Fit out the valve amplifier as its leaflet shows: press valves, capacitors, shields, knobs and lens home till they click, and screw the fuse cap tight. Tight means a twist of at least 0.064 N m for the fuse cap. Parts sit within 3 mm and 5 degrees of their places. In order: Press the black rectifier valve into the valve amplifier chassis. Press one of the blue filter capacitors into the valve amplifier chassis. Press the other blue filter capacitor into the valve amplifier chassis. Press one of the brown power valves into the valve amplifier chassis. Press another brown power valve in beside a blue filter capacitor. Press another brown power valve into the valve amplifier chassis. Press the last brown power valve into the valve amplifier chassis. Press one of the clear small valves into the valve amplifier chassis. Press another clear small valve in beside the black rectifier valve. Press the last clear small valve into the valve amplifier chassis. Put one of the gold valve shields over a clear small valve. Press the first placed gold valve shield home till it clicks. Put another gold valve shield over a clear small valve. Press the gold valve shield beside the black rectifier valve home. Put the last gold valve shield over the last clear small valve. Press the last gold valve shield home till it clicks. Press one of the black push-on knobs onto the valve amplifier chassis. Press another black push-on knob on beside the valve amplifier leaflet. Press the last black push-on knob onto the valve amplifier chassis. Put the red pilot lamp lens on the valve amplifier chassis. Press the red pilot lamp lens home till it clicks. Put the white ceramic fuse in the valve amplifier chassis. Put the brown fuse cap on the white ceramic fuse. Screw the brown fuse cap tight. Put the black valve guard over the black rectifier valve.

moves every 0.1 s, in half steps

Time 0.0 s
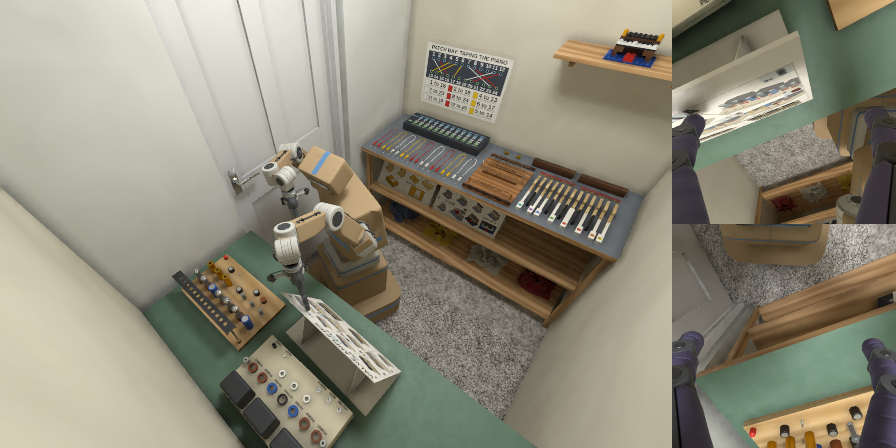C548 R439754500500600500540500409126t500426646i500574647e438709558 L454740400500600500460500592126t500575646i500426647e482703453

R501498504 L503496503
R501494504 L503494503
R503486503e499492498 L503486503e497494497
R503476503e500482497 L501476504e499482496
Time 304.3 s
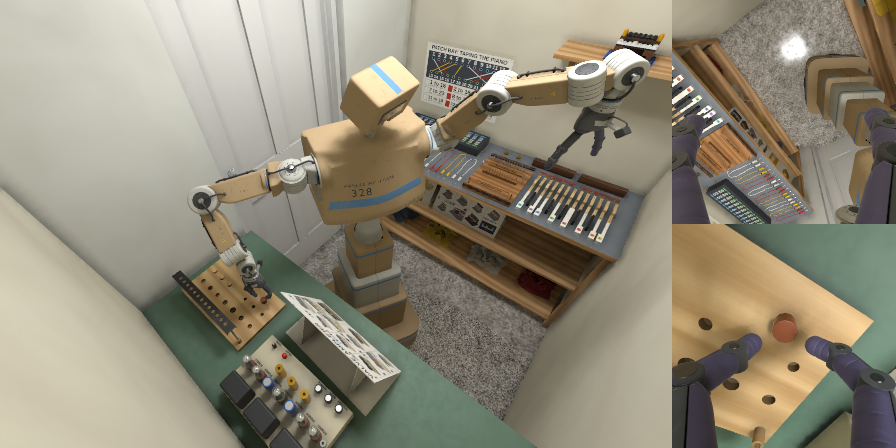C548 R405784421500600500597500477035t500474646i500525646e384668446 L653639433500600500405500469126t500575646i500426647e607607469

R500508503
R500518503
R502528504
R503530503t500505500i500495500
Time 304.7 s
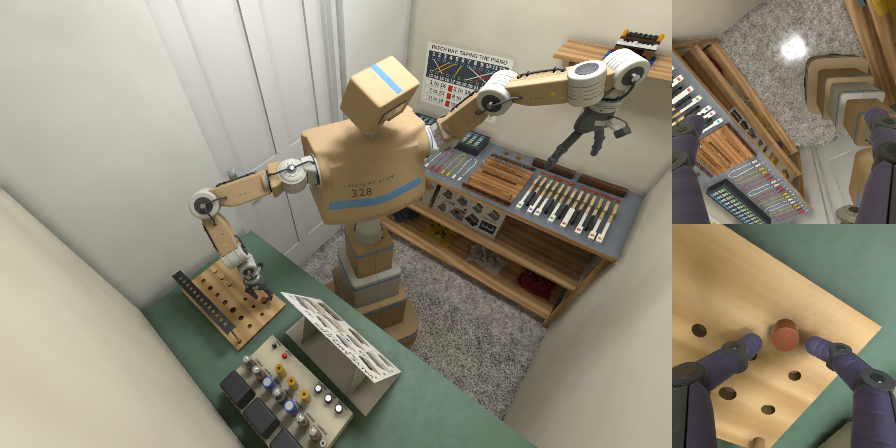C548 R405788421500600500597500477035t500474646i500525646e385670443 L653639433500600500405500469126t500575646i500426647e607607469

R503524503
R500514503t500505500i500495500
Rt500505500i500495500
Rt500505500i500495500
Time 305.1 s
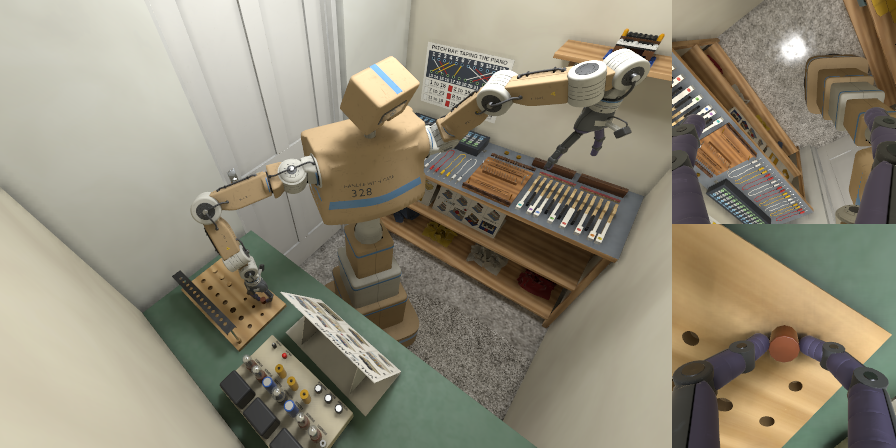C548 R405792421500600500597500477023t500480646i500520647e386672440 L653639433500600500405500469126t500575646i500426647e607607469

Rt500501500i500499500
Rt500509496i500487495
R501498501t500517492i500475488
Rt500523489i500466482
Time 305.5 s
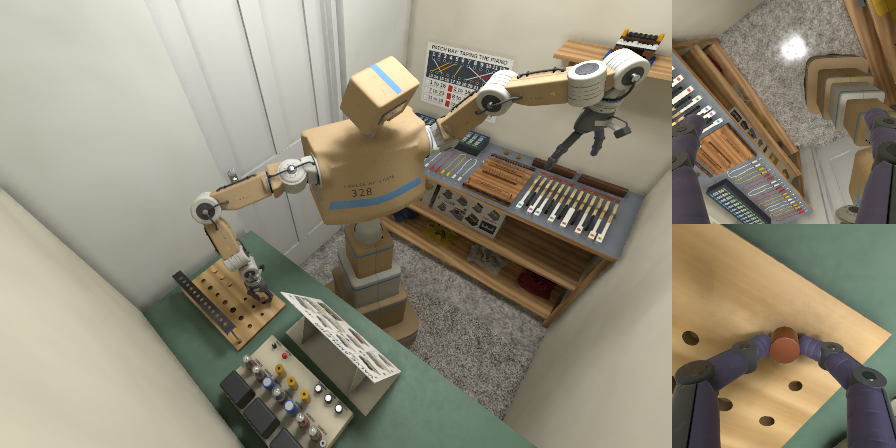C548 R405792421500600500597500477019t500483645i500518646e386672440 L653639433500600500405500469126t500575646i500426647e607607469

Ri500467483
Rt500519492i500471486
R503490500t500513495i500480492
R504478496500498500500t500509497i500486495
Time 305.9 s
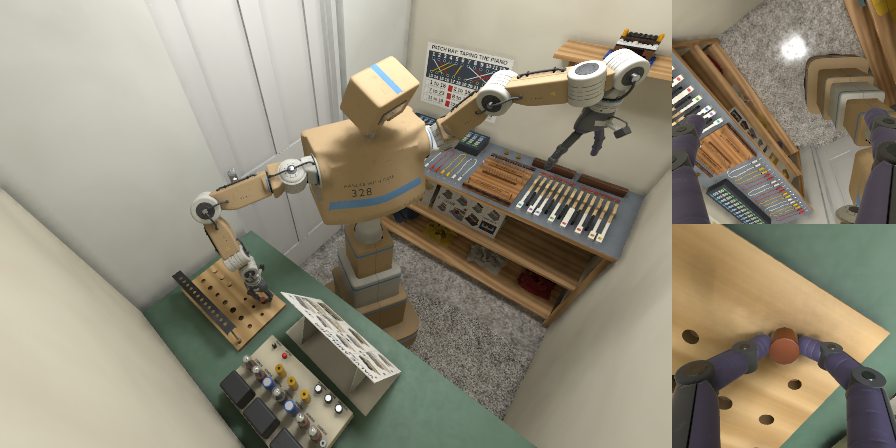C548 R405791421500600500597500477018t500482645i500518646e386672440 L653639433500600500405500469126t500575646i500426647e607607469

R511468480500490500500
R520462453500480500500
R528462430500472500500t500511496i500484494
R534462414500466500500
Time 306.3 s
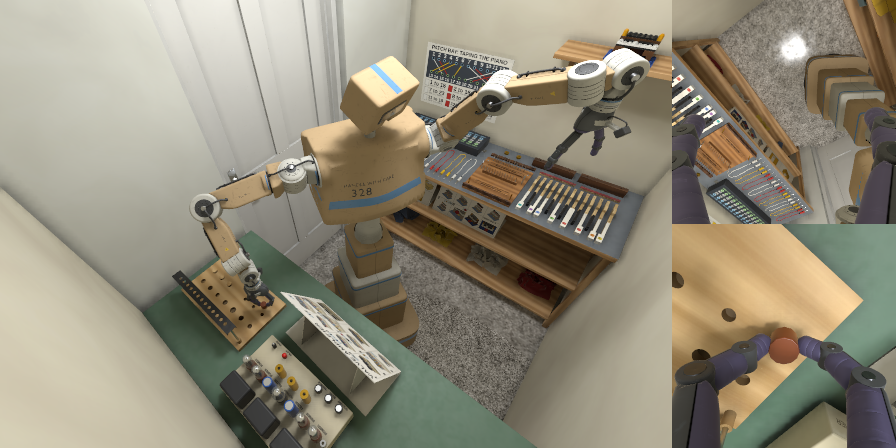C548 R409784410500600500600500492019t500482646i500518646e387671439 L653639433500600500405500469126t500575646i500426647e607607469

R536462410500464500500t500510496i500485495
R537462408500464500500t500511496i500484494
R535462410501464501500t500510496i500485494
R536464413501464501500
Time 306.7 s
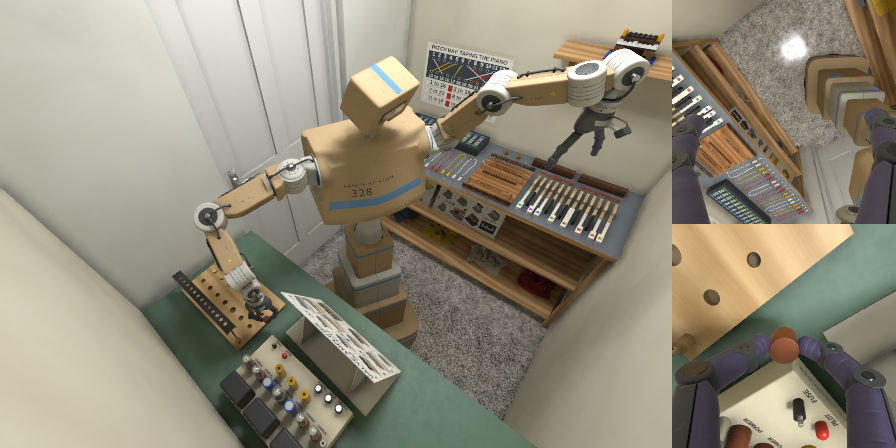C548 R417776391500600501598500519019t500482646i500518646e392672428 L653639433500600500405500469126t500575646i500426647e607607469

R536464415499466501500
R533466418499468501500
R529470431499472501500
R524474443500478500500
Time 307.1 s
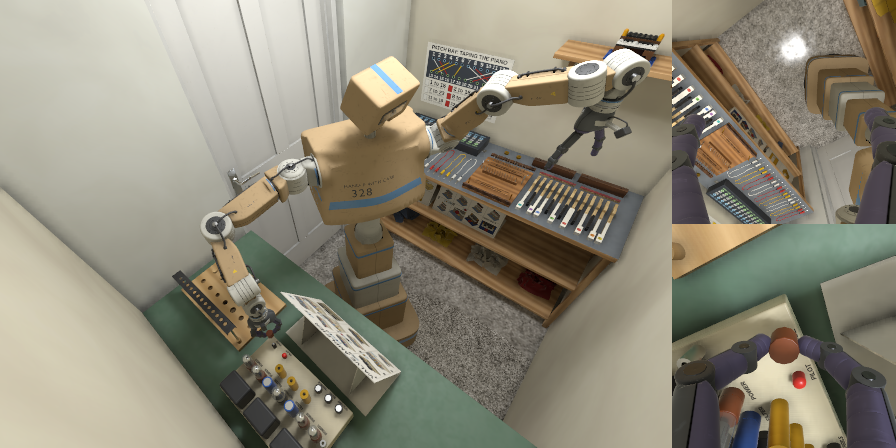C548 R423770374500600500592500540019t500482646i500518646e401673416 L653639433500600500405500469126t500575646i500426647e607607469

R519480460500484500500
R512486476499490501500
R505492489499494501500
hold
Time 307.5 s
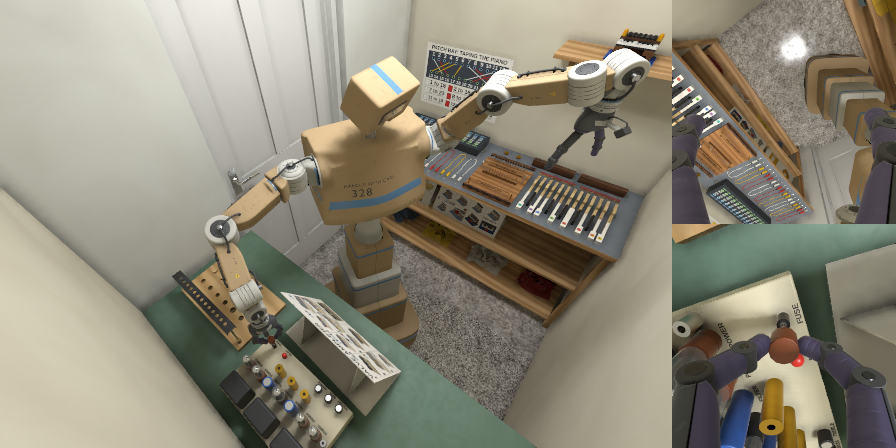C548 R425768369500600500589500546019t500482646i500518646e405672412 L653639433500600500405500469126t500575646i500426647e607607469

hold
hold
R500506503
R500516503
R500520503
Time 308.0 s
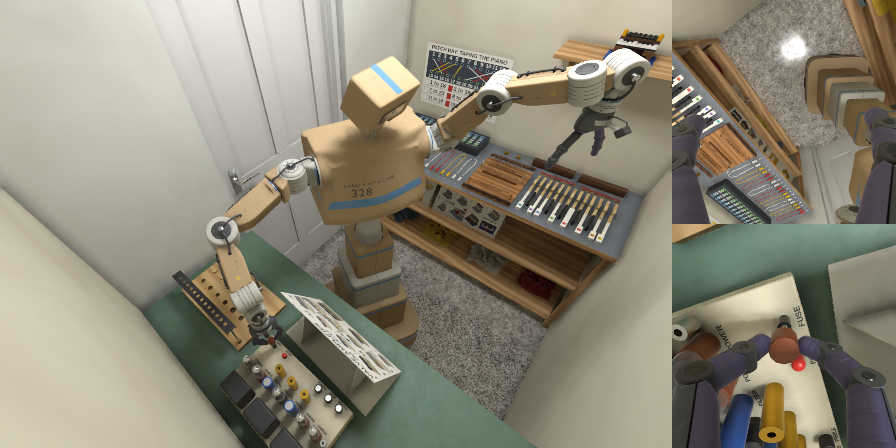C548 R425771369500600501589500546019t500482646i500518646e406673411 L653639433500600500405500469126t500575646i500426647e607607469

R501518501
R503514503497500500500
R503512503
R502510504
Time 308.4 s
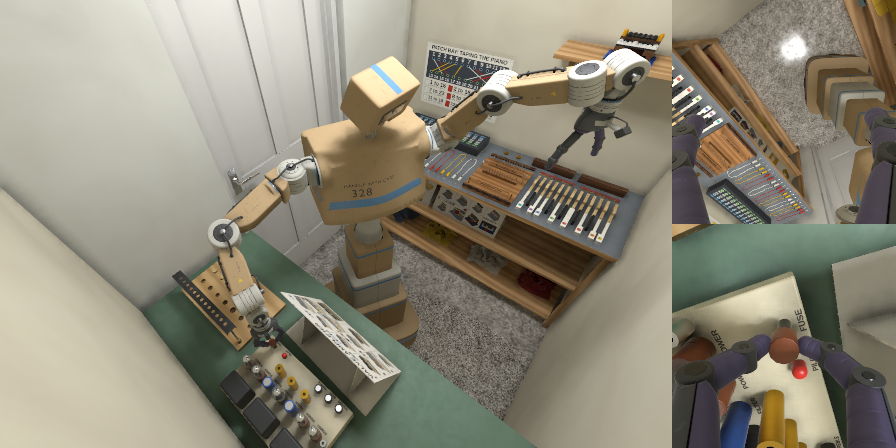C548 R425775369500600500589500546019t500482646i500518646e406675411 L653639433500600500405500469126t500575646i500426647e607607469

R500512503e511504488
R500510503
R501506501
R501502501t500511496i500483494
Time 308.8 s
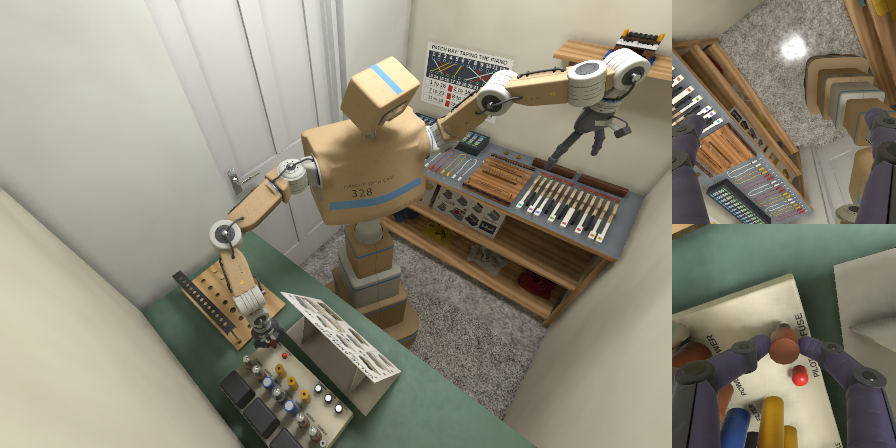C548 R425777369500600500589500546019t500482645i500518646e407675410 L653639433500600500405500469126t500575646i500426647e607607469

R501502501t500513495i500480492
Rt500516493i500477490
Rt500518492i500474488
R501500501500506500500t500521490i500469485
R501500501500542500500t500522490i500468484
R503500500500582500500
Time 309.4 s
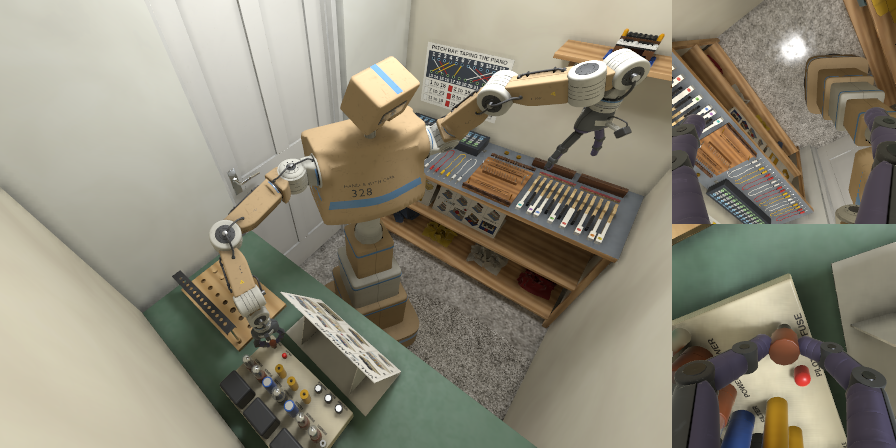C548 R425777369500600500593500535018t500483645i500517645e407676410 L653639433500600500405500469126t500575646i500426647e607607469

R503500500500604500500
R501500499500612500500
R501500499499610499500
R501500499499612499500
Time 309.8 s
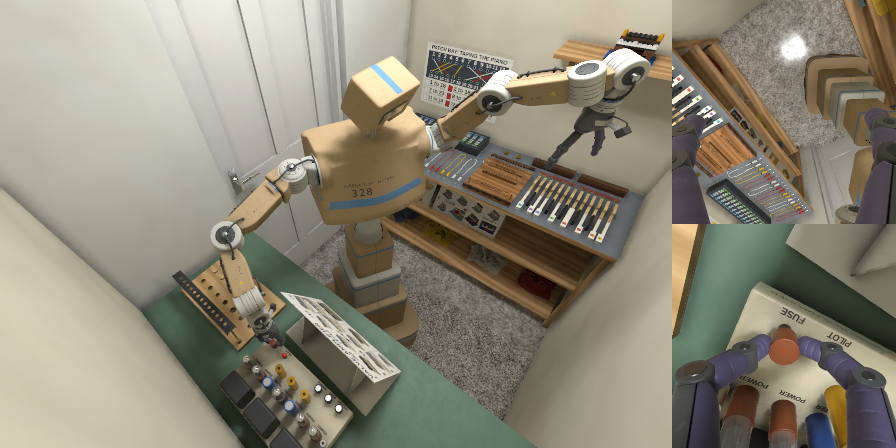C548 R425777369500600500592500462018t500483645i500517645e407678411 L654639433500600500405500469126t500575646i500426647e607607469

R499500499500610500500e506506497
R499502499500610500500
R499500499499610501500
R499500499499610501500
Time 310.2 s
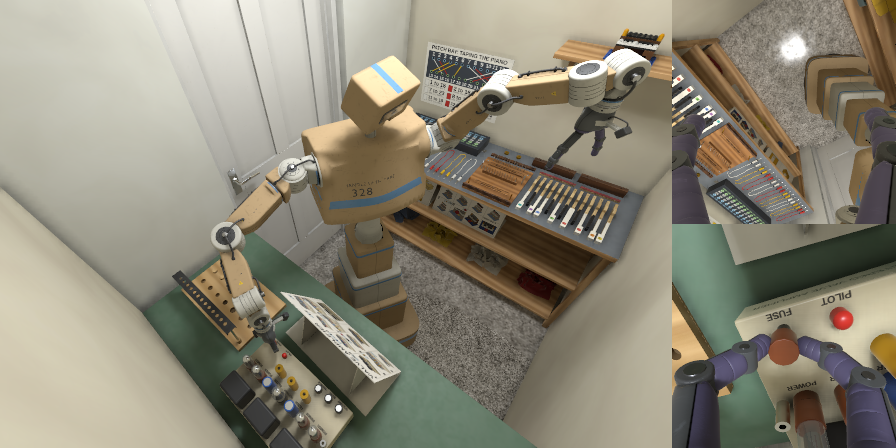C548 R426777369500600500539500408018t500483645i500517645e407680412 L654639433500600500405500469126t500575646i500426647e607607469

R497502500500610500500
R497502500499610499500
R496500502500610500500
R496500502500602500500
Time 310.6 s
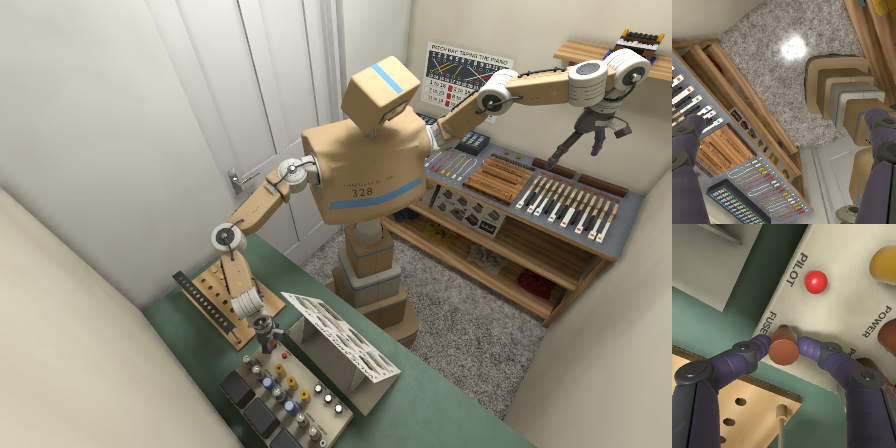C548 R426777369500600500463500407018t500483645i500517645e407682412 L654639433500600500405500469126t500575646i500426647e607607469

R496502502500568500500e504502496
hold
R496500504499506501500
hold
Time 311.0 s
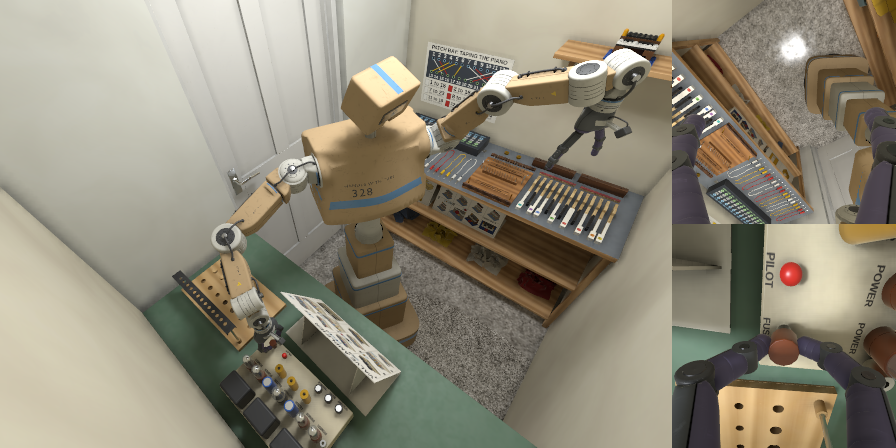C548 R426777369500600500438500422017t500483645i500517645e407682412 L654639433500600500405500469126t500575646i500426647e607607469

hold
Rt500517493i500476489
Rt500506498i500491497
Rt500499500i500501500
Rt500497500i500503500
Rt500497500i500503500
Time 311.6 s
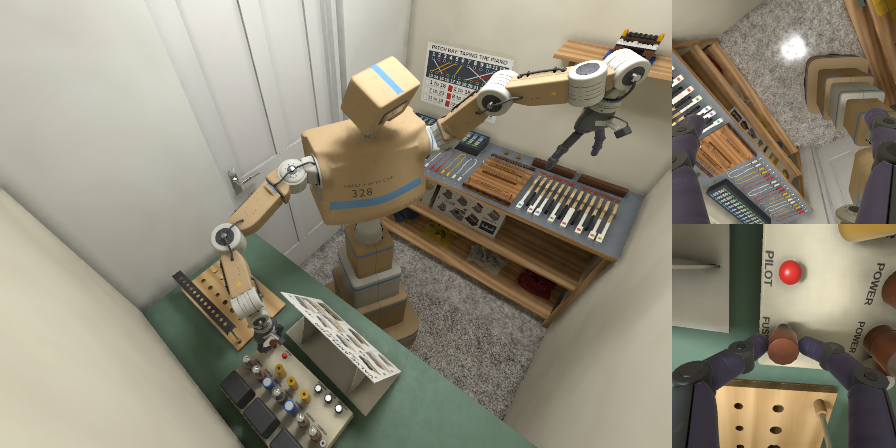C548 R425777369500600500438500422024t500479646i500519646e407682413 L654639433500600500405500469126t500575646i500426647e607607469

hold
hold
R501496501500500500500i500501500
R501496501500492500500
R503496503500456500500
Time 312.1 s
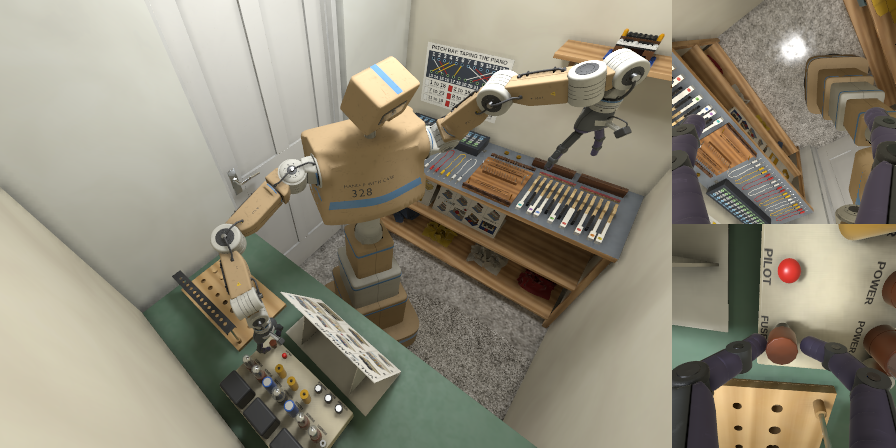C548 R425778369500600500439500421027t500478646i500521646e407682412 L653639433500600500405500469126t500575646i500426647e607607469

R503496503500416500500
R502496504500396500500
R502496504500390500500t500499500i500501500
R502496504500390500500t500498500i500502500
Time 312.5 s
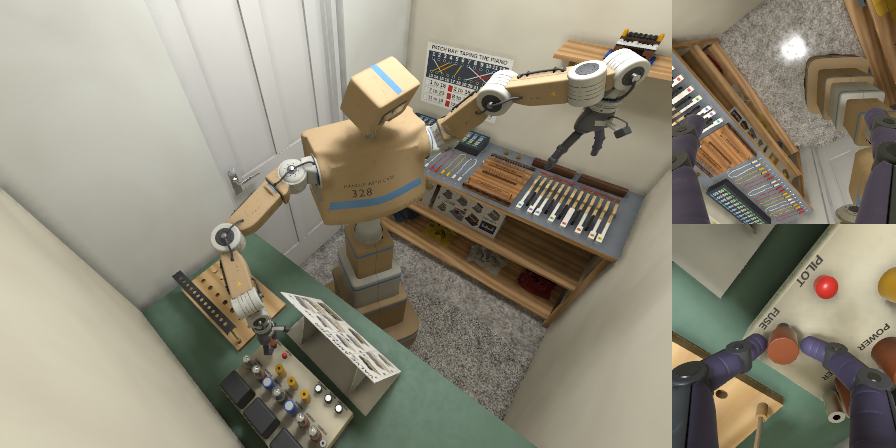C548 R425778369500600500502500400027t500478645i500521646e407681412 L653639433500600500405500469126t500575646i500426647e607607469

R500496503500388500500i500502501
R501496501500390500500
R502498504500388500500e508488488
R502496504500388500500
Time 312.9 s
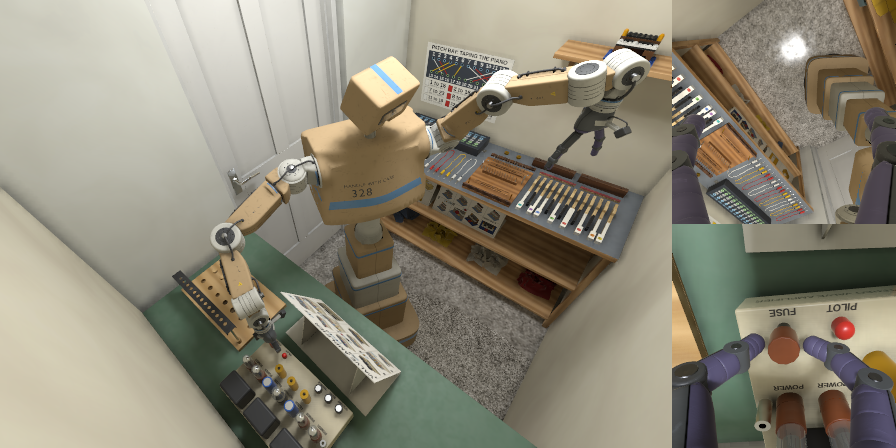C548 R425778369500600500573500431031t500476646i500524647e407679411 L653639433500600500405500469126t500575646i500426647e607607469

R502496504500388500500
R500496503499390501500
R500496503499390501500
R500496503500390500500
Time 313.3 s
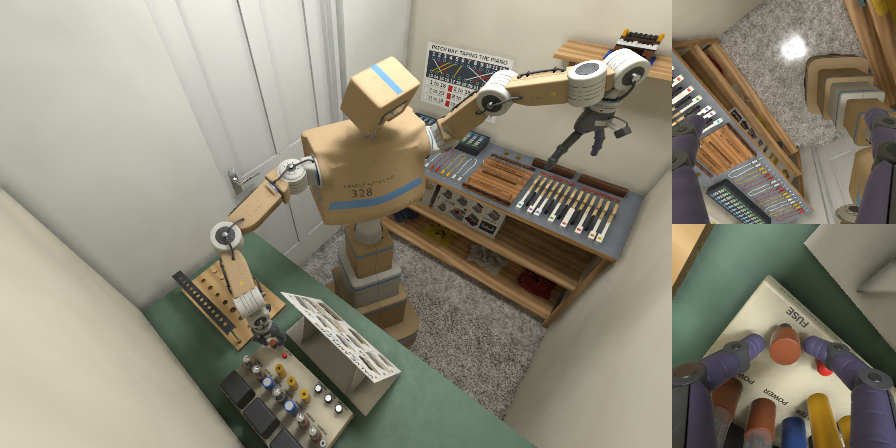C548 R425778369500600500600500504031t500476646i500524647e407677411 L653639433500600500405500469126t500575646i500426647e607607469

R502498504500390500500
R503496503500390500500e508486491
R500496503500388500500
R501496501500390500500
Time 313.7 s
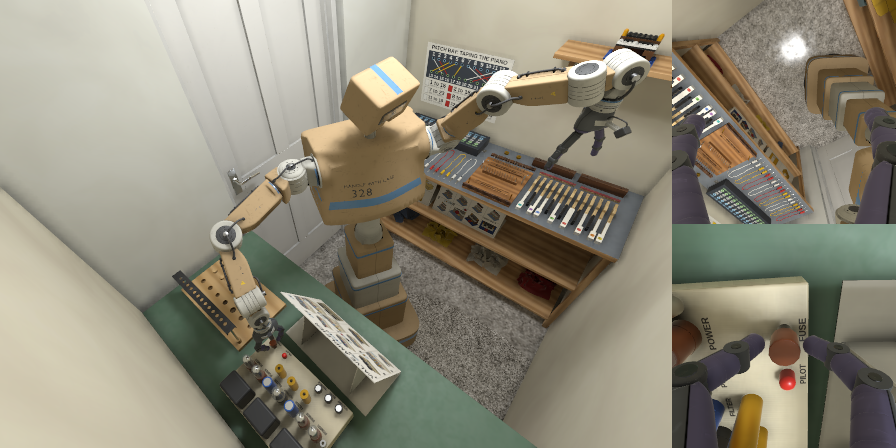C548 R425778369500600500567500574031t500476646i500524647e408675410 L653639433500600500405500469126t500575646i500426647e607607469

R500496503500388500500
R500496503500390500500
R500496503500388500500
R501496501499388499500
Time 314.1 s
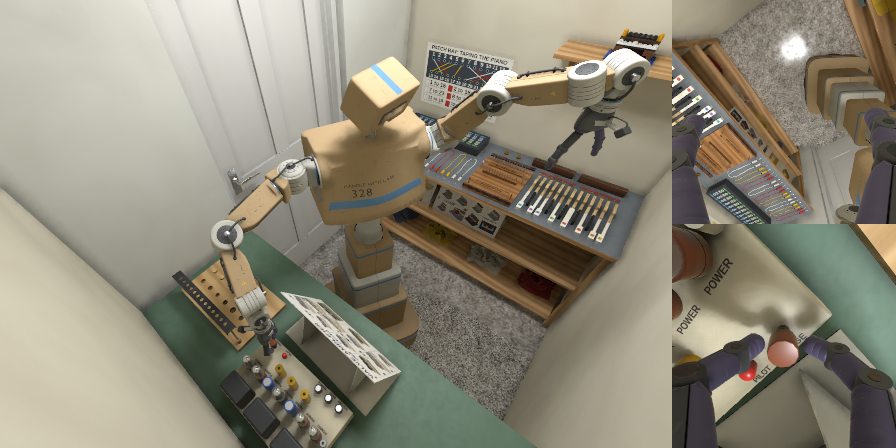C548 R425778369500600500494500600031t500476646i500524647e409673409 L653639433500600500405500469126t500575646i500426647e607607469

R501496501497390500500
R500496503499390501500
R500496503500388500500e506500497
R501496501500388500500
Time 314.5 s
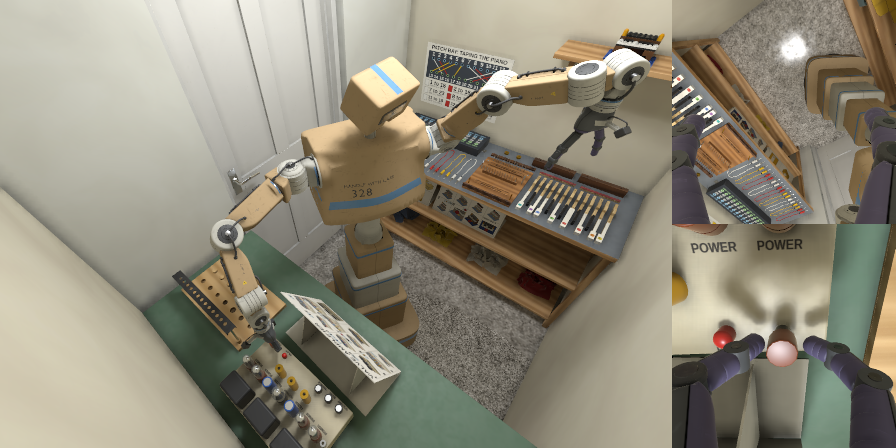C548 R425778369500600500424500565031t500476646i500524647e409672408 L653639433500600500405500469126t500575646i500426647e607607469

R500498503500392500500t500504501i500495500e504502498
R503496503500404500500
R502496504500422500500t500504500i500495500
R501496501500454500500t500500499i500495500
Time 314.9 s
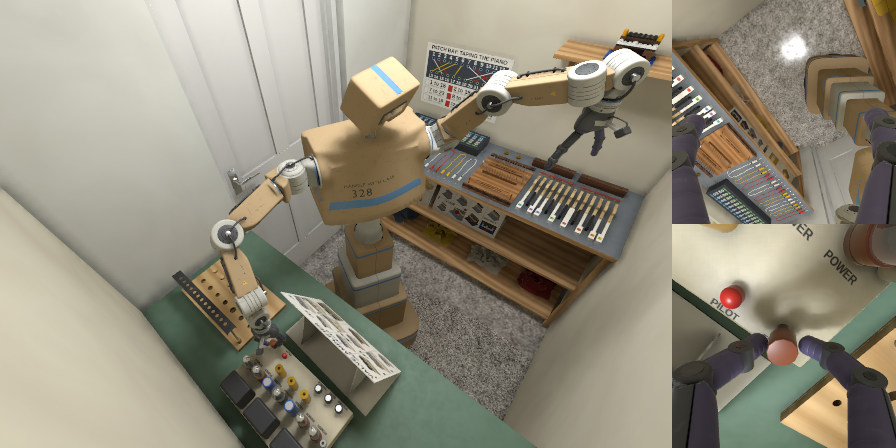C548 R425778369500600500400500502024t500479647i500519647e410671408 L653639433500600500405500469126t500575646i500426647e607607469

Ri500495500
R500496503i500498500
Rt500510497i500488495
Rt500519493i500476488
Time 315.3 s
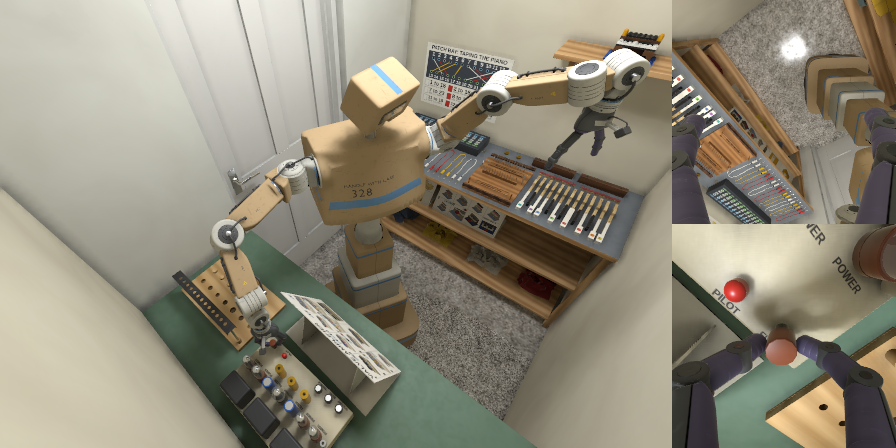C548 R425778369500600500400500495021t500479645i500516647e410671408 L653639433500600500405500469126t500575646i500426647e607607469

R503496503499506501500t500525490i500467482
R500496503499544501500t500523490
R500496503500584500500
R500496503500606500500
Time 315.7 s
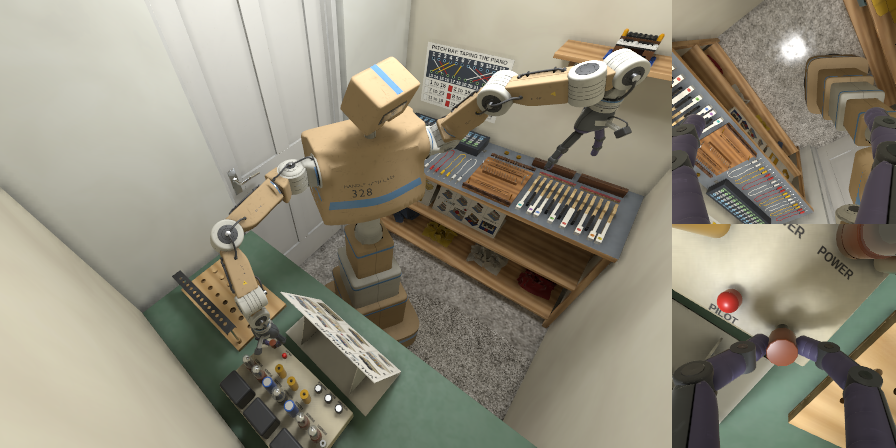C548 R425778369500600500403500525018t500481645i500515646e409672408 L653639433500600500405500469126t500575646i500426647e607607469

R500496503500610500500
R500496503500610500500
R500496503500610500500
R500496503499612501500
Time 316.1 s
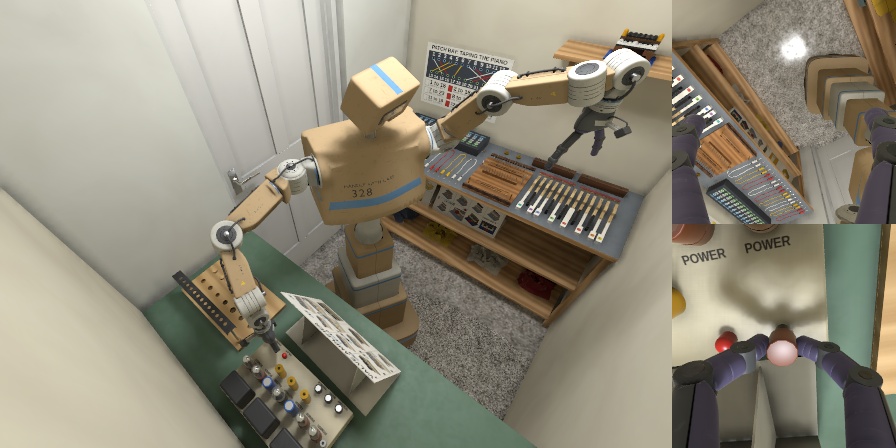C548 R425778369500600500449500586018t500481645i500516646e408675410 L653639433500600500405500469126t500575646i500426647e607607469

R500496503499610501500
R501496501500610500500
R501496501500610500500
R501496501500610500500
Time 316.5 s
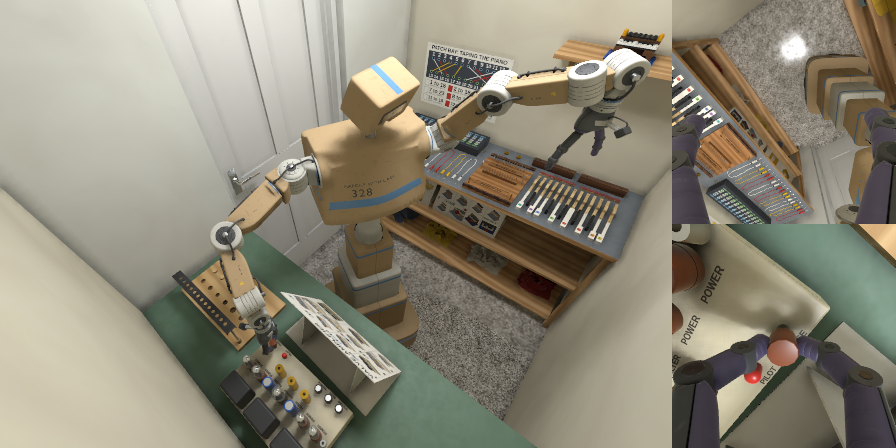C548 R425778369500600500526500597018t500482645i500516646e407678411 L653639433500600500405500469126t500575646i500426647e607607469

R500496503500610500500e503504500
R499496501500612500500
R500496500500610500500
R500496503499610501500
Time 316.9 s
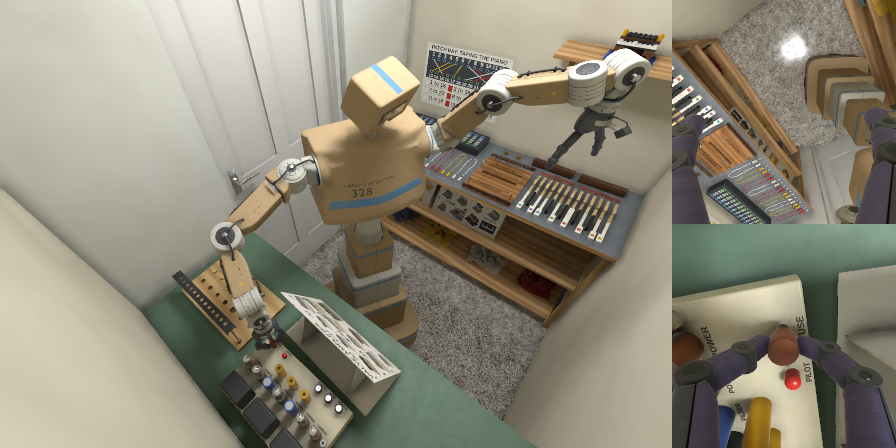C548 R425778369500600500587500549018t500482645i500516646e407679411 L654639433500600500405500469126t500575646i500426647e607607469

R500496503499610501500
R499496501500610500500
R499496501500610500500
R499496501500610500500
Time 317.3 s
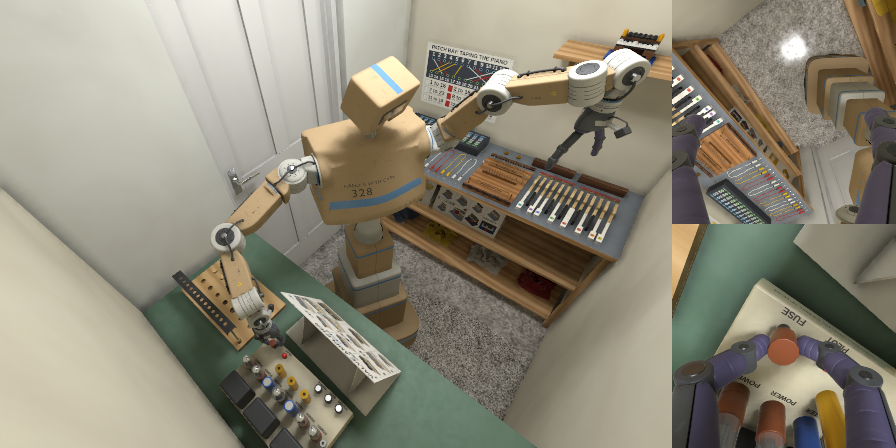C548 R426778369500600500596500473018t500482645i500516646e407681412 L654639433500600500405500469126t500575646i500426647e607607469

R499496501500612500500
R499496501500610500500e504506498
R499496501500608500500
R499496501500610500500
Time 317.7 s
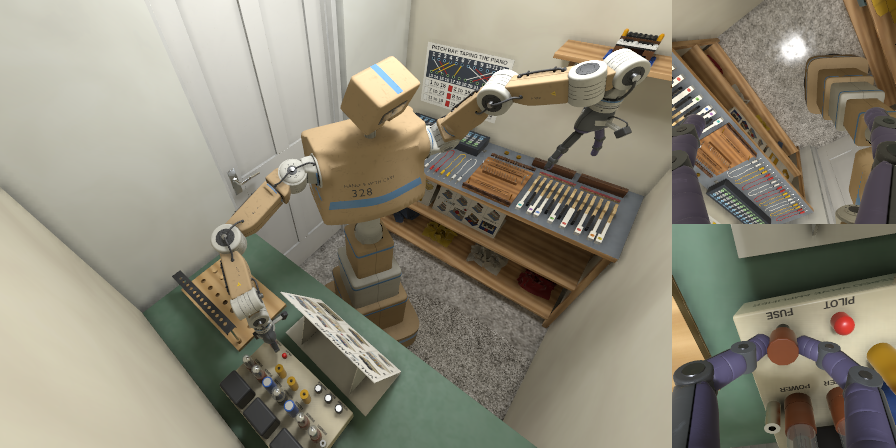C548 R425778369500600500548500413018t500482645i500516646e407683413 L654639433500600500405500469126t500575646i500426647e607607469

R499496501500612500500
R500496503500610500500
R500496503500608500500
R500496503500608500500e505504494
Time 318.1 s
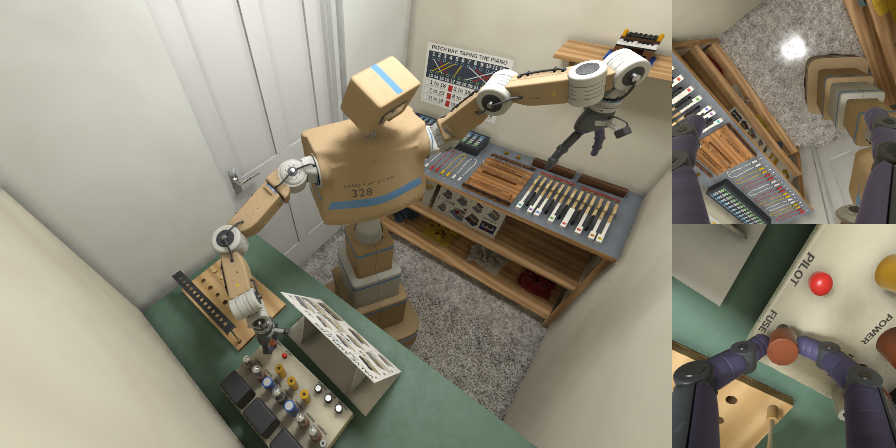C548 R425778369500600500472500404018t500482645i500516646e407685414 L653639433500600500405500469126t500575646i500426647e607607469

R500496503500604500500
R500496503500568500500
hold
R500496503
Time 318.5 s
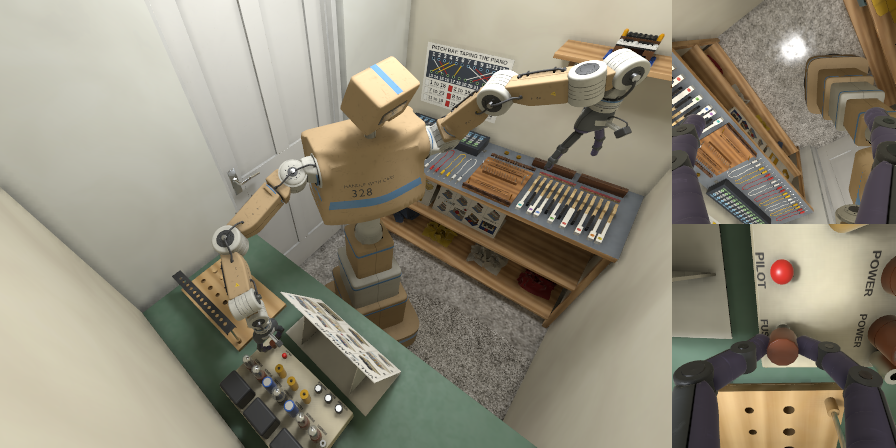C548 R425778369500600500429500430018t500482645i500516646e407686414 L653639433500600500405500469126t500575646i500426647e607607469

hold
Rt500517493i500475488
Rt500506498i500491497
Rt500499500i500501500
Rt500497500i500503500
Rt500496500i500505500
hold
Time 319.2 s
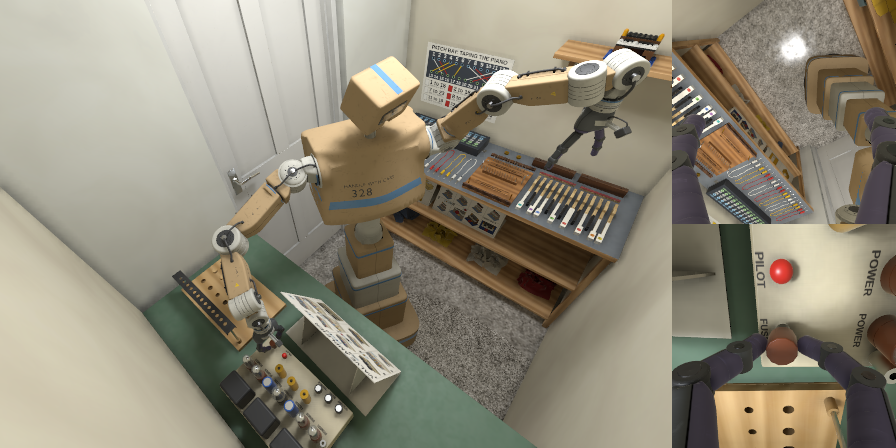C548 R425778369500600500429500429025t500478646i500519646e407686414 L653639433500600500405500469126t500575646i500426647e607607469

Ri500504500
Ri500503500
R503496503500494500500
R503496503500456500500
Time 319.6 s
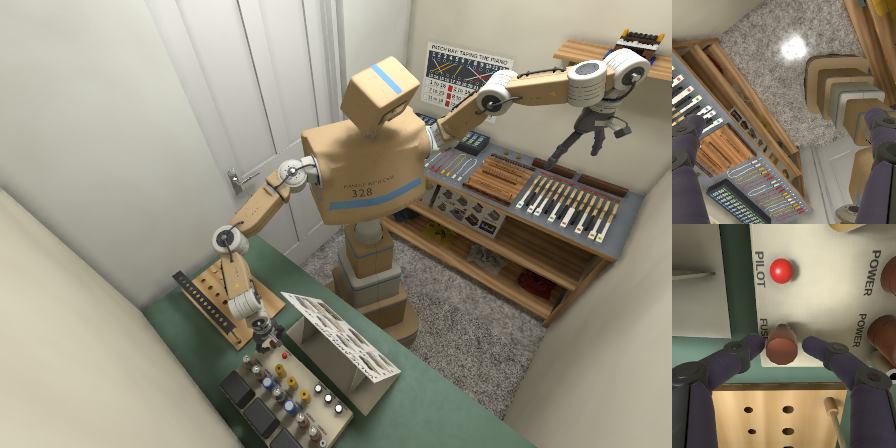C548 R425778369500600500430500428030t500476646i500523647e407686414 L653639433500600500405500469126t500575646i500426647e607607469

R502496504499414501500i500501500
R502496504499394501500
R500496503500390500500
R503496503500388500500t500499500
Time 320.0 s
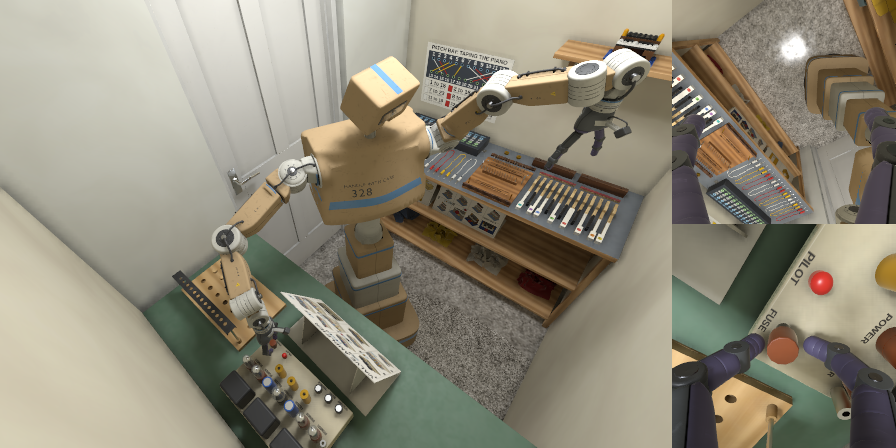C548 R425778369500600500492500400031t500476646i500524647e407684413 L653639433500600500405500469126t500575646i500426647e607607469

R502498504500388500500
R502496504500386500500
R500496503500390500500e505488491
R502496504500388500500
